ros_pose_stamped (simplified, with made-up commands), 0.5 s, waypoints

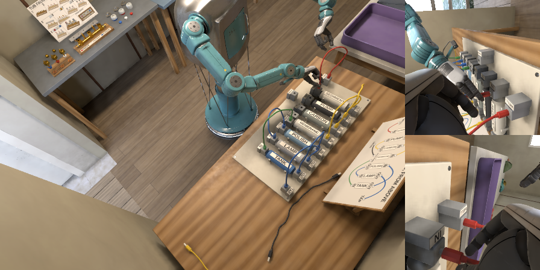R 610 2 106, 80 -1 -60, 1 100 0, 7, tips 15 32 124, 16 63 125, 7 45 62. L 561 192 169, 72 -28 -63, 35 94 -2, 17, tips 15 -24 124, 15 -70 125, 7 -43 74. Base. Camera 726 -888 1147, -41 29 -87, 81 55 -20
right_pose: {position: {x: 0.6102, y: 0.0018, z: 0.1062}, orientation: {x: 0.004, y: 0.894, z: -0.004, w: 0.447}}
right_gripper: {position: 0.0074}
right_thumb: {thumb_x: 0.0151, thumb_y: 0.0321, thumb_z: 0.1242}
right_index: {index_x: 0.0156, index_y: 0.0635, index_z: 0.1254}
right_middle: {middle_x: 0.0068, middle_y: 0.0454, middle_z: 0.0625}
left_pose: {position: {x: 0.5611, y: 0.1924, z: 0.1691}, orientation: {x: 0.155, y: 0.890, z: -0.083, w: 0.421}}
left_gripper: {position: 0.0175}
left_thumb: {thumb_x: 0.0153, thumb_y: -0.0241, thumb_z: 0.1242}
left_index: {index_x: 0.0154, index_y: -0.0697, index_z: 0.1252}
left_middle: {middle_x: 0.0065, middle_y: -0.0434, middle_z: 0.0739}
base: {forward: 0.0000, left: 0.0000, turn_left: 0.000}

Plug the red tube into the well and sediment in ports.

right_pose: {position: {x: 0.6099, y: 0.0023, z: 0.1101}, orientation: {x: 0.004, y: 0.904, z: -0.004, w: 0.427}}
right_gripper: {position: 0.0080}
right_thumb: {thumb_x: 0.0150, thumb_y: 0.0314, thumb_z: 0.1242}
right_index: {index_x: 0.0156, index_y: 0.0638, index_z: 0.1254}
right_middle: {middle_x: 0.0058, middle_y: 0.0434, middle_z: 0.0727}
left_pose: {position: {x: 0.5610, y: 0.1923, z: 0.1689}, orientation: {x: 0.155, y: 0.890, z: -0.083, w: 0.421}}
left_gripper: {position: 0.0171}
left_thumb: {thumb_x: 0.0155, thumb_y: -0.0235, thumb_z: 0.1241}
left_index: {index_x: 0.0153, index_y: -0.0698, index_z: 0.1249}
left_middle: {middle_x: 0.0065, middle_y: -0.0433, middle_z: 0.0742}
